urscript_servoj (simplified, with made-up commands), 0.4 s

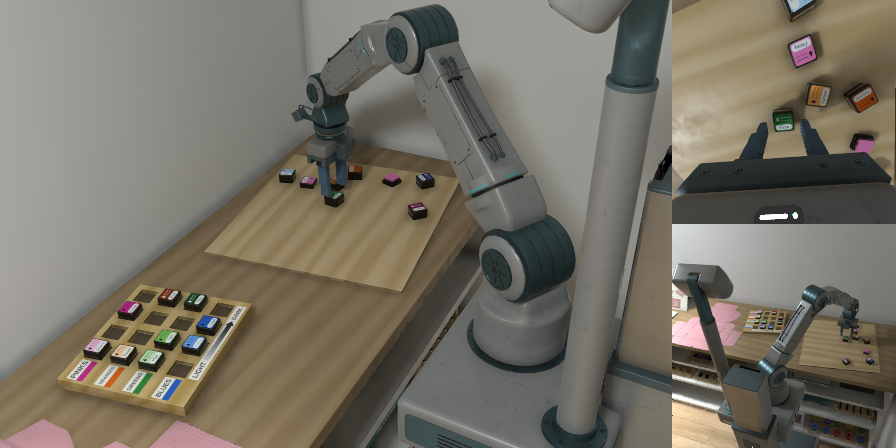R joints 28 41 2 87 -2 52 -22, 575 -265 54, 1 -1 -100, -7 -100 1, 46. Torso joints 504. Base. Camera -219 945 877, 46 -70 -54, -85 -52 -5
servoj([0.4962, 0.7072, 0.0339, 1.5145, -0.0316, 0.9120, -0.3832])
rq_move(148)
set_torso([0.504])
set_base([0.000, 0.000, 0.0000])

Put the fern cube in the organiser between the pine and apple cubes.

servoj([0.4950, 0.7318, 0.0328, 1.5182, -0.0321, 0.8836, -0.3818])
set_base([0.000, 0.000, -0.0003])
